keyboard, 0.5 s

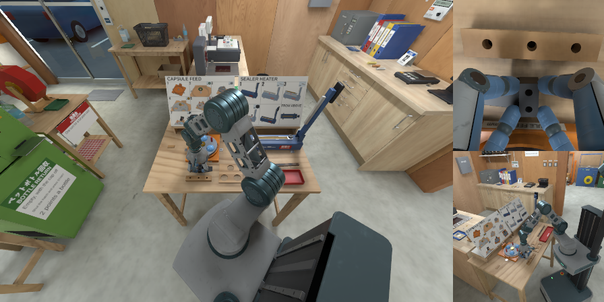R -151 718 480, 0 100 0, -73 0 68, 36, tips 0 -27 157, 28 0 157, 0 28 156, -27 0 157. Base. Head -52 50. Camera 741, 0 77 64, 100 0 0

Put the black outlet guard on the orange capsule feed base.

> r13 w2 e1 x16 thumb 0 2 -1 index -4 0 -1 middle 0 -3 0 ring 3 0 -1
